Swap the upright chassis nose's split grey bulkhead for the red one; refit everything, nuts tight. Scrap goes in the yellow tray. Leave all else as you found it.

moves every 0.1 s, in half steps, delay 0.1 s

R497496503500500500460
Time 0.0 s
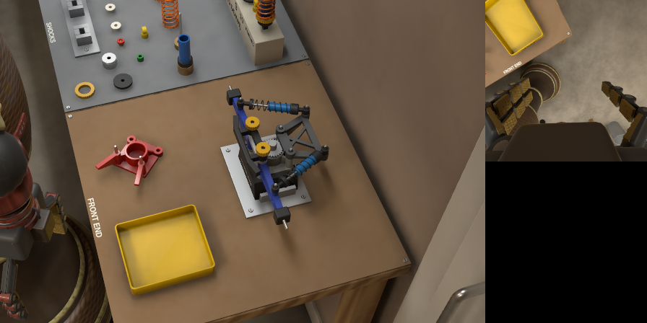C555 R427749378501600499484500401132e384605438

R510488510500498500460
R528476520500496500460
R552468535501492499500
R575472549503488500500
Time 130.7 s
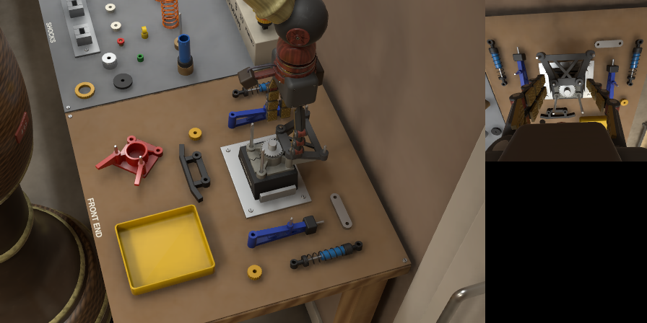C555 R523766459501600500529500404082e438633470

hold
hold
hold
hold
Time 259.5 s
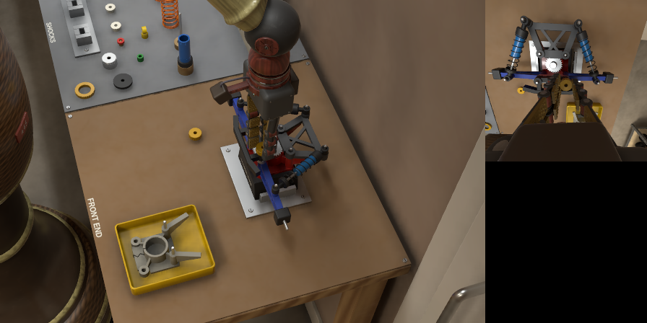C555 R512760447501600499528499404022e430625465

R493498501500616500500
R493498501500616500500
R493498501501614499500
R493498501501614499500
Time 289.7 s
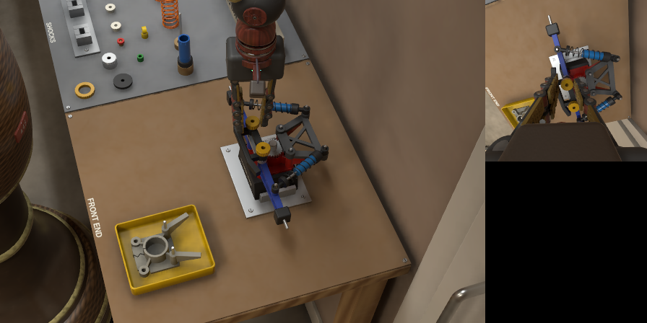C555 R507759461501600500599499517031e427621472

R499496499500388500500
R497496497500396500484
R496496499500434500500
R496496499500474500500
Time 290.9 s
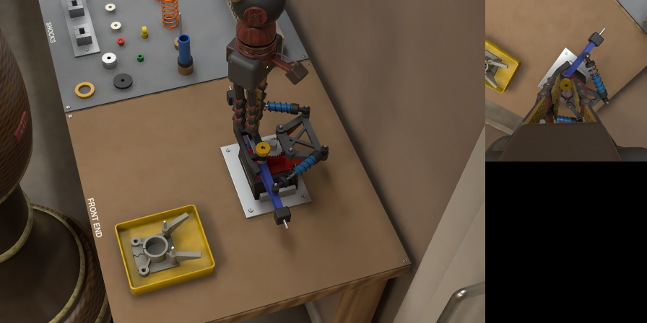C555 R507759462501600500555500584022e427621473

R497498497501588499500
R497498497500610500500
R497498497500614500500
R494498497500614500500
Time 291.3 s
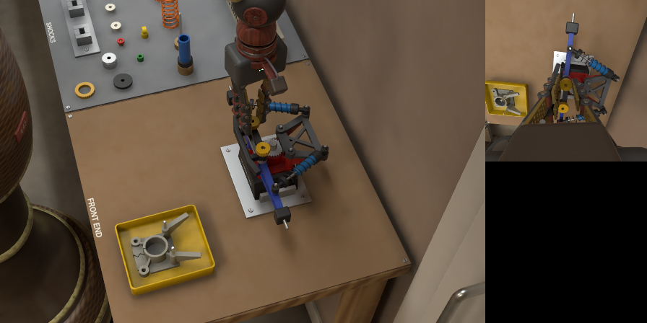C555 R507759462501600500594499535022e427621472

R494498497500614500500
R494498497500614500500
R494498497500614500500
R492498497500614500500
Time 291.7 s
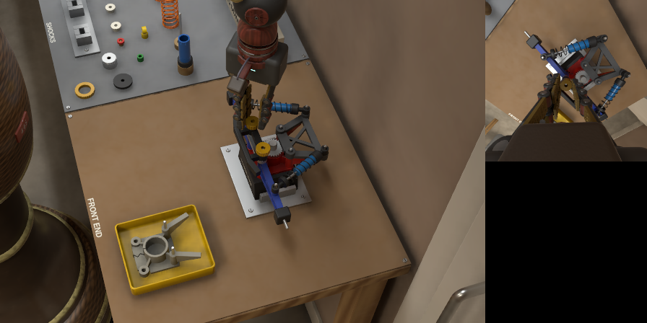C555 R507759462501600500589499454022e427621472

R492498497500614500500
R492498497500614500500
R490498499500614500500
R492498500500614500500
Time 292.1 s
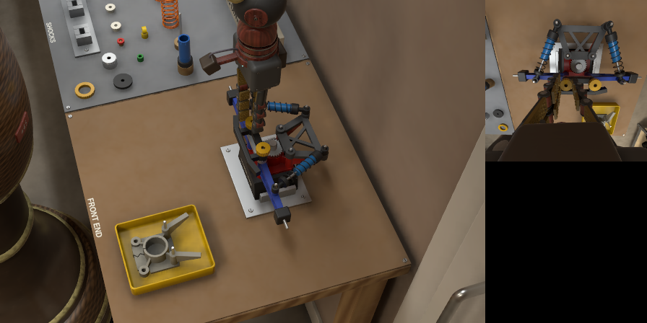C555 R508759461502600500526500403022e427621472

R492498500501614501500
R490498501501614501500
R490498501501614501500
R492498503501614501500
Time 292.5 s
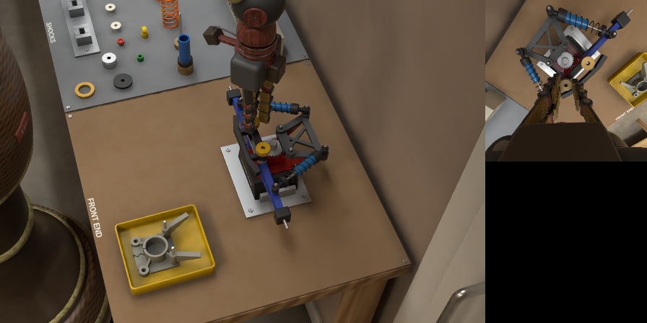C555 R507759461502600499446500416022e426621473

R492498503501614501500
R493498504503614500500
R493498504503614500500
R493498504503614500500
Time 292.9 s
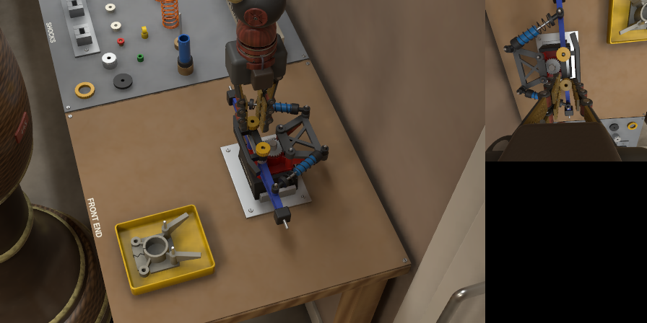C555 R507759461501600499401501484022e427621473

R496498504501614499500
R496498504501614499500
R496498504501614499500
R497498503501614499500
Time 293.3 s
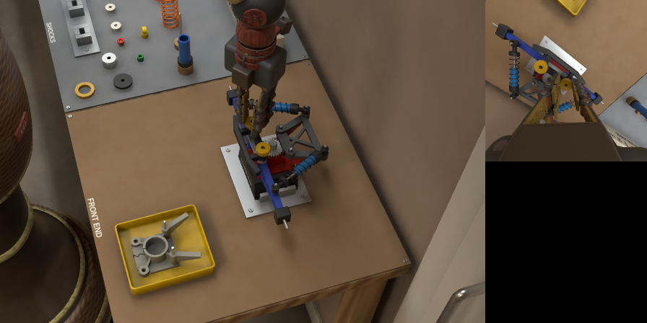C555 R507759461501600500422501562022e427621472

R497498503500606500510
R497498503500566500509
R499498501500524500500
hold
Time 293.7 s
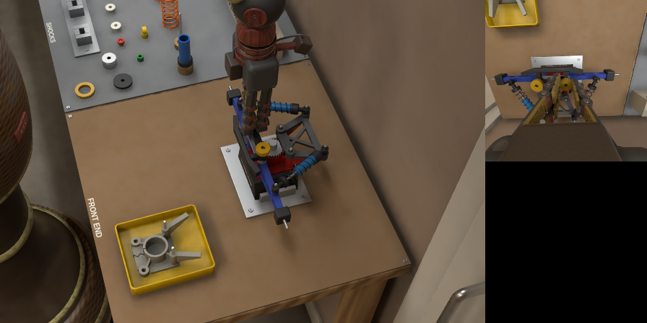C555 R507759461501600500471501596022e427622472

R499498501501492499500
R497496500501454499500
R497496497500412500500
R497496497500390500500
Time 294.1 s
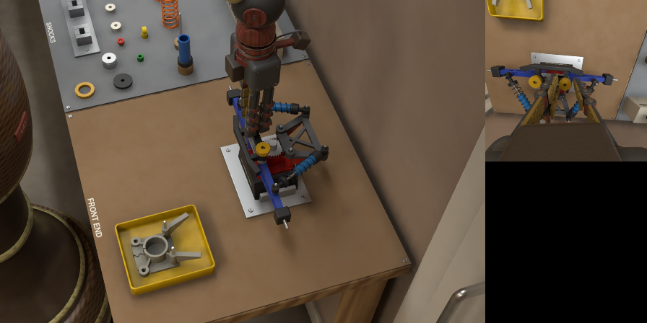C555 R507759462501600500451501587031e427622473

R499496499500388500500
R499496499500388500500
R496496499500386500500
R496498499500386500500
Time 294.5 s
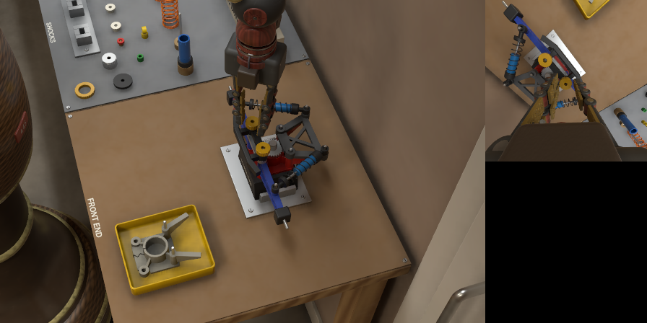C555 R507759462501600500402501522031e427622473

R497498497500388500500
R499496499500388500500
R499496499500388500500
R497496497500388500500
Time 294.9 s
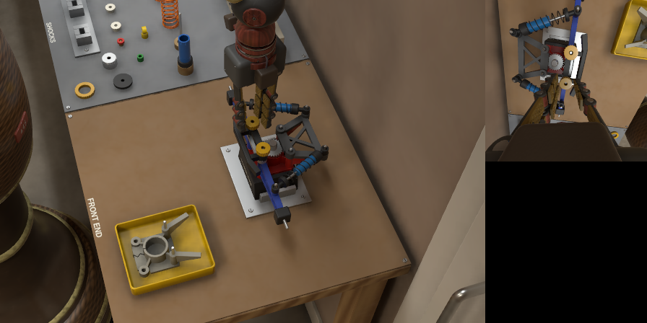C555 R507759462501600500418501443031e427621473

R496498499500388500500
R496496499500386500500
R499496499500386500500
R499496499499388501500
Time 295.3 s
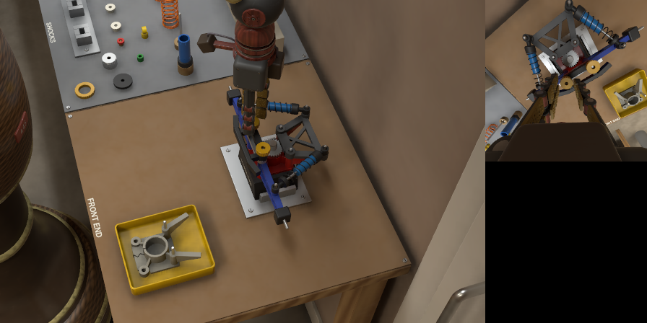C555 R507759462501600500488500401031e427621472

R499498499499388501500
R499498499500388500500
R497496497500388500500
R496496499500386500500
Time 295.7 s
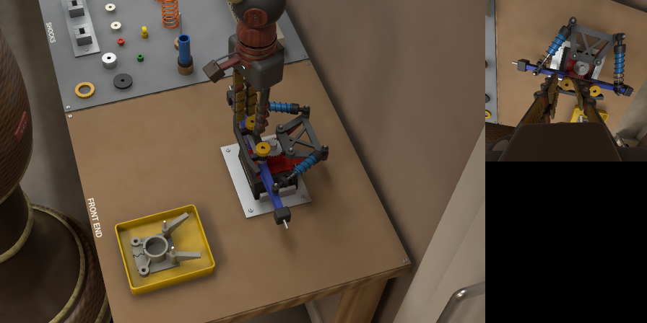C555 R507760462501600500565499424031e427622473

R496496499500386500500
R496496499500388500500
R499496499500388500500
R499498499500388500500
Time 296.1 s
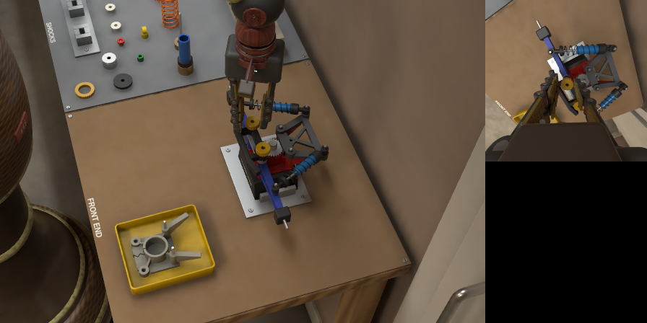C555 R507759461501600500600499497031e427621473

R499498499500388500500
R496496499500386500500
R496496499500394500484
R497496497500434500500
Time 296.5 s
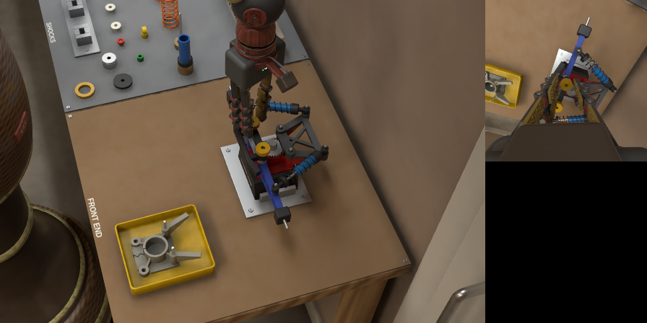C555 R507759462501600500570500572031e427621473

R499498499500474500500
hold
hold
hold
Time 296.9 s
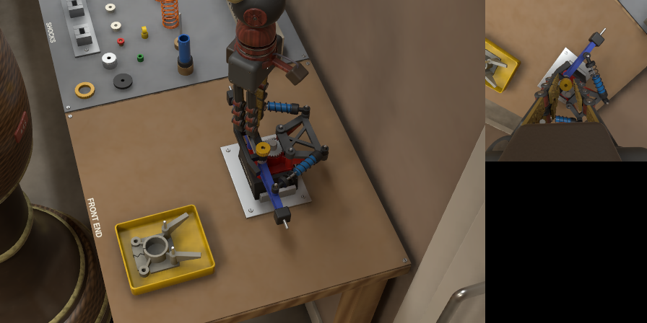C555 R507760462501600500553500585026e427622473

hold
hold
hold
R496496499500500500490
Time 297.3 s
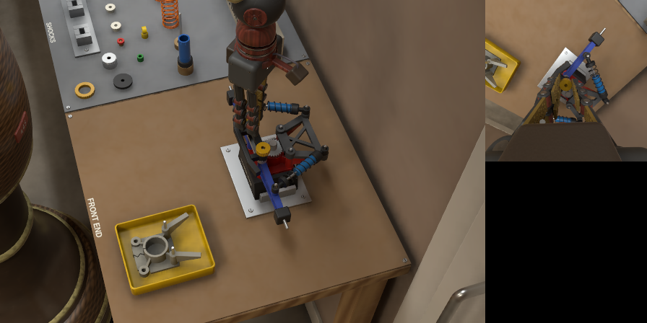C555 R507760462501600500554500584022e427622473

hold
R494494497
hold
hold
hold
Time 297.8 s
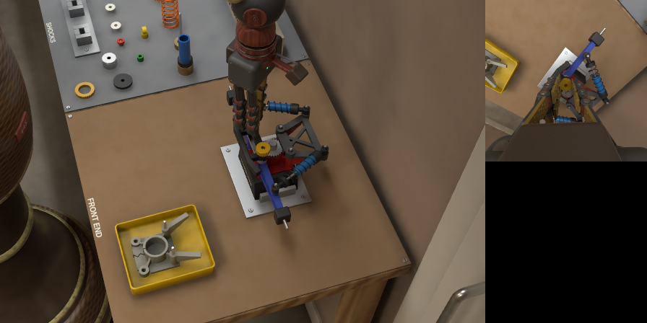C555 R507760462501600500554500584022e427621473

hold
R494494497500548500500
R494494497500594500500
R494494497500612500500
R494494497500614500500
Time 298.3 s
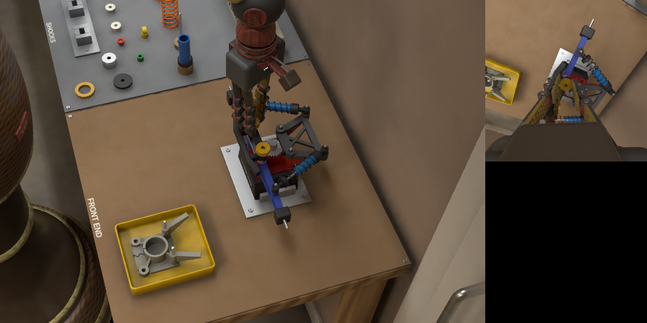C555 R507760462501600500578499562022e427621473

R493494496500614500500
R492494497500614500500
R492494497500614500500
R492494497500614500500
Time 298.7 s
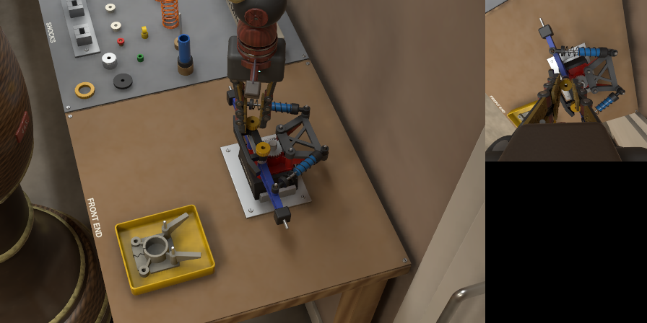C555 R507760462501600500599499485022e427621473

R492494497500616500500
R490494499500616500500
R490494499500614500500
R490494499500614500500
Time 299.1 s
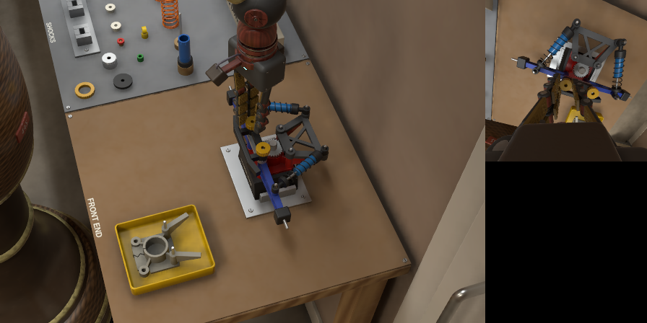C555 R507760461502600500554499416022e427621472

R490494499501614501500
R489494500501614501500
R490496501501614501500
R490496501501616501500
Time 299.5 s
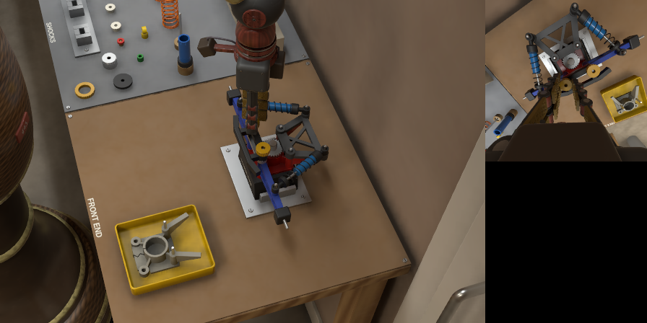C555 R507760461502600499475500403022e426621473

R490496501503616503500
R490496501503614503500
R492496503503614500500
R493496501503614500500
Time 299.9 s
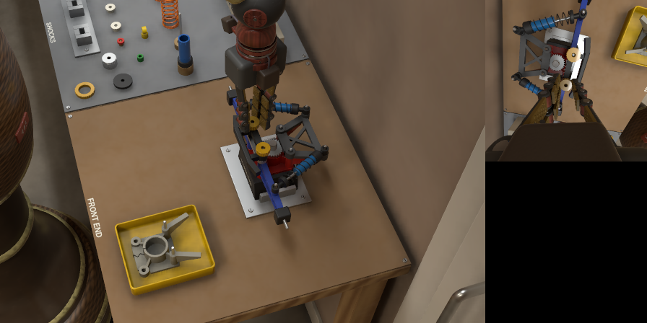C555 R507760461501600499411501454022e427621473

R493496501503614500500
R493496501500614500500
R493496501500614500500
R494496503500614500500
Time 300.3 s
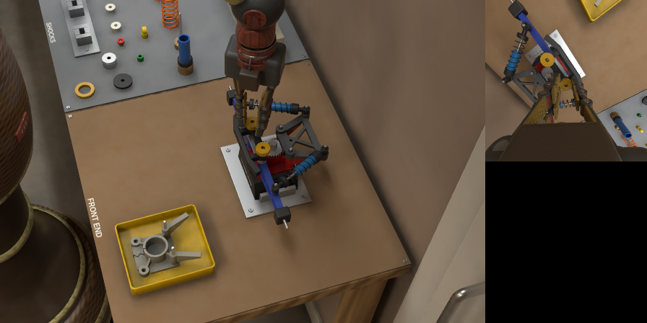C555 R507760461501600499406501535022e427621472

R494496500501616499500
R494496500501608499510
R494496500500568500509
hold
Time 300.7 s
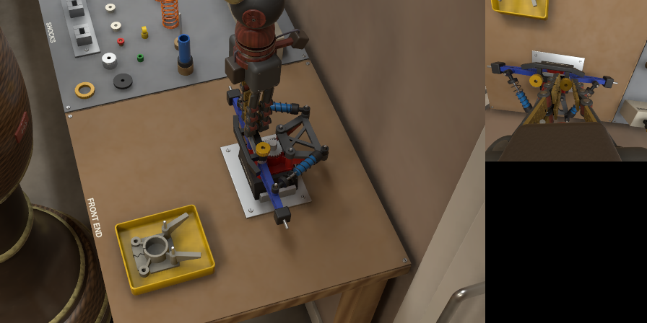C555 R507760461501600500462501592022e427621472

hold
R497496500500492500500
R499496499500454500500
R500498497500414500500
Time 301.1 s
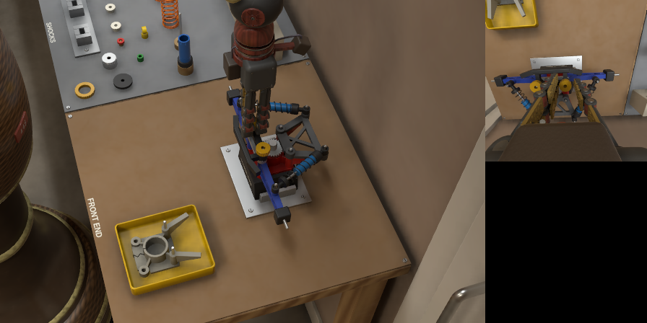C555 R506760461501600499470501595031e427621473

R500496497501394501500
R499496499501390501500
R496496499500390500500
R496498499500392500500
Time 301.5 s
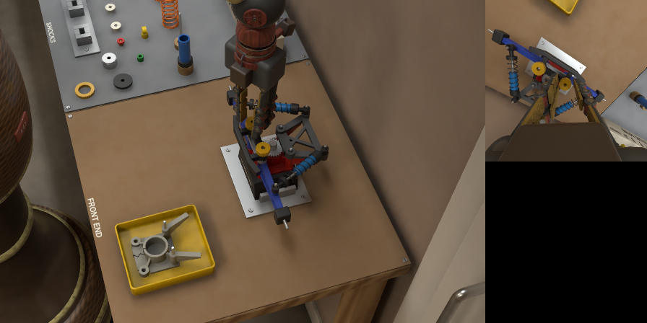C555 R507760461501600500415501552031e427622472

R497496497500390500500
R499496499500390500500
R499496499500390500500
R497496500500390500500
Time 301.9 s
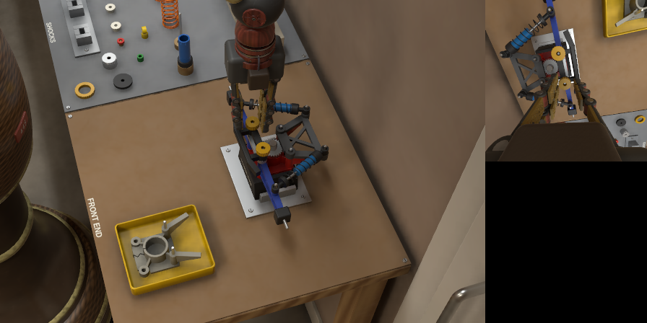C555 R507760461501600499403501475031e427622472

R497496497500390500500
R497498497500392500500
R497498497500392500500
R497496500500390500500
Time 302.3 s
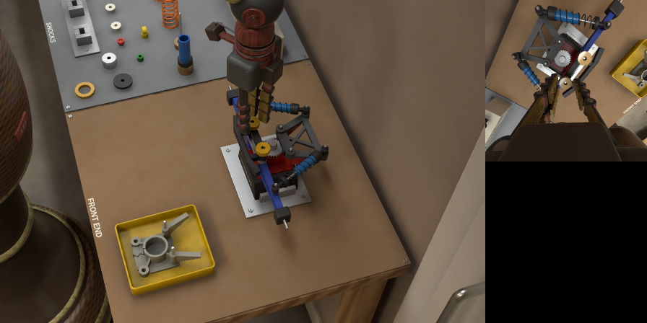C555 R507760461501600500452500412031e427621472

R497496500500390500500
R499496499500390500500
R497498497499390501500
R497496497499390501500
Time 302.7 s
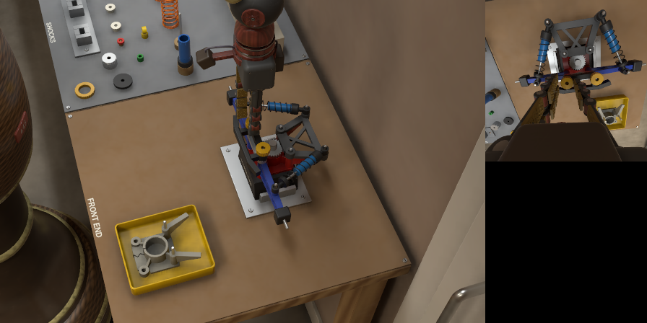C555 R506760461501600500530500405031e427621472

R497496500500390500500
R499496499500390500500
R497498497500390500500
R497498497500390500500
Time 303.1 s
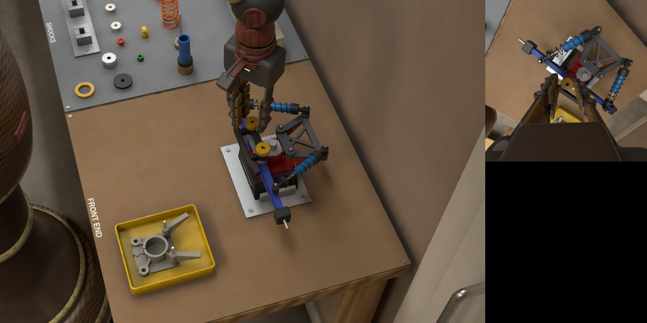C555 R507760461501600499590499457031e427621473

R496496499500392500500
R497496500500392500500
R497496500500390500500
R499498499500396500484
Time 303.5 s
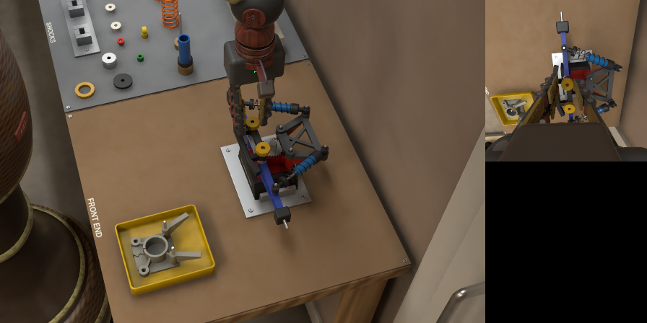C555 R506760461501600500594499535031e427621473

R497496497500434500500
R497496497500476500500
hold
hold
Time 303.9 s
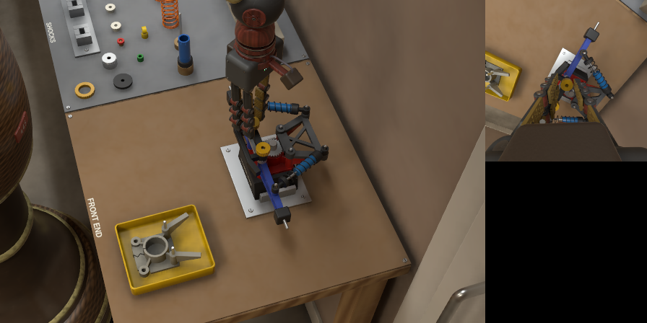C555 R507760461501600500565500576031e427621472

hold
hold
hold
hold
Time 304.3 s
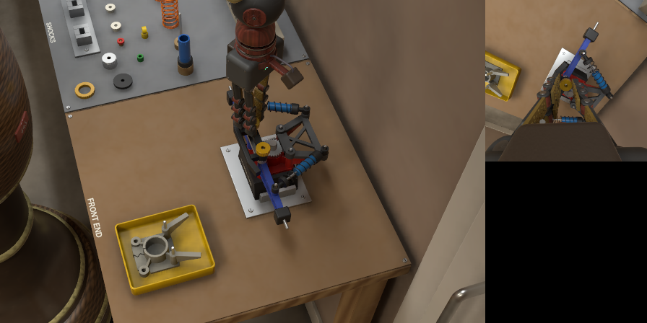C555 R507760462501600500565499576023e427621472

R494496497500544500500
R494496497500590500490
R494496497500608500500
R493496496500610500500
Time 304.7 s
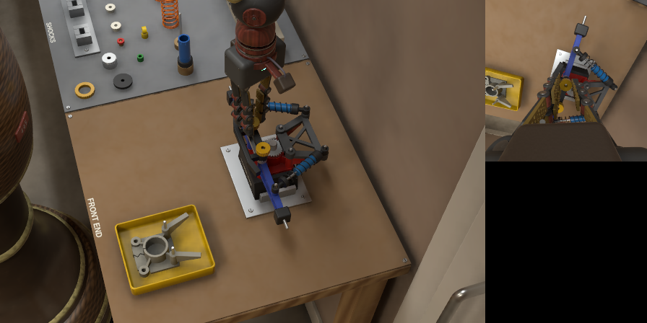C555 R507760462501600500585499552023e427621473

R493496496500610500500
R493496496501610501500
R492496497501610501500
R492496497501610501500
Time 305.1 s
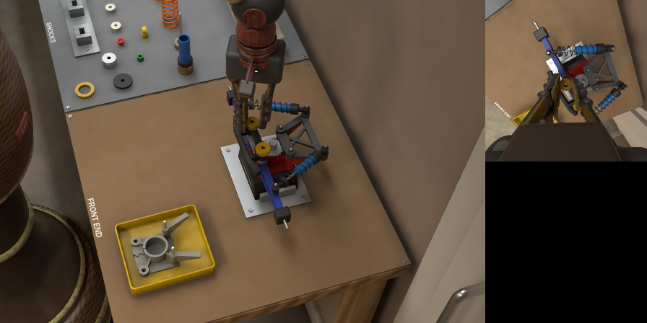C555 R507760462502600500597498475022e427621472

R490496499500610500500
R490496499501610501500
R490496499501610501500
R490496499500610503500
